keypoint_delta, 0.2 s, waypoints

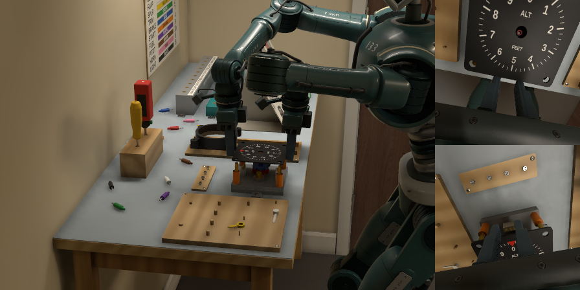R 33 728 1738, 6 100 -1, 18 0 98, 24. L 183 728 1711, -5 100 1, 18 0 98, 24. Base. Camera 809, 0 38 92, 100 1 0

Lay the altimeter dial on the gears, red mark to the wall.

R502510498505500504503500496 L498508500495500496497500504 B500500500
